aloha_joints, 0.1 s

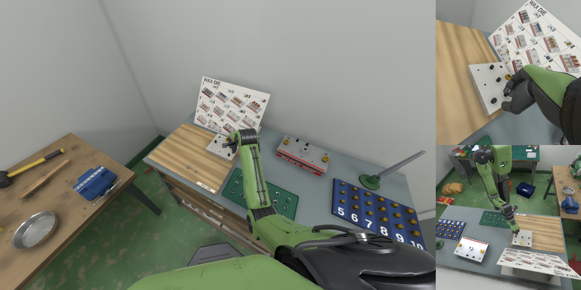R joints 20 1 102 -84 2, 575 -159 86, 0 1 -100, 100 -3 0, 19, tips 15 30 124, 24 64 125, 7 64 125, -10 40 66. Torso joints 775. Base. Camera 126 -12 675, 63 -10 -77, -15 -99 0
[0.343, 0.011, 1.777, -1.474, 0.036, 0.20, 0.015, 0.030, 0.124, 0.024, 0.064, 0.125, 0.007, 0.064, 0.125, -0.010, 0.040, 0.066, 0.775, 0.000, 0.000, 0.000]

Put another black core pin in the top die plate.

[0.323, -0.022, 1.751, -1.427, -0.030, 0.20, 0.015, 0.029, 0.124, 0.024, 0.064, 0.125, 0.006, 0.064, 0.125, -0.010, 0.041, 0.065, 0.775, 0.000, 0.000, 0.000]
